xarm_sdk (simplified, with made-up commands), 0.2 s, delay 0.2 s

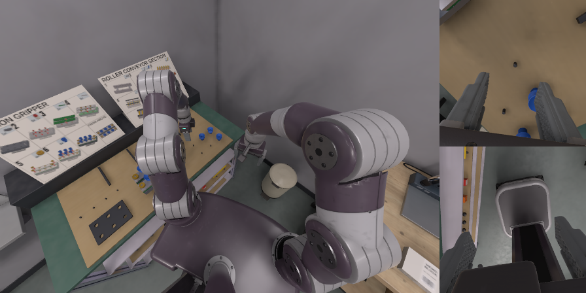R 348 36 1062, 0 0 -100, 0 -100 0, 94. L 414 386 982, -2 0 -100, 92 40 -2, 54. Base. Camera 7 29 1632, 51 21 -83, 38 -92 0
right.set_servo_cartesian([348.4, 36.3, 1061.9, 179.9, 0.0, 0.0])
right.set_gripper_position(850)
left.set_servo_cartesian([413.8, 386.3, 981.9, -179.0, -0.3, 113.5])
left.set_gripper_position(486)
base.move(0.0, 0.0, 0.0)

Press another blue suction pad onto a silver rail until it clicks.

right.set_servo_cartesian([348.6, 36.4, 1061.8, 179.9, 0.1, 0.0])
left.set_servo_cartesian([483.7, 357.1, 941.2, -179.6, 0.1, 113.5])
base.move(0.2, -0.1, 0.0)
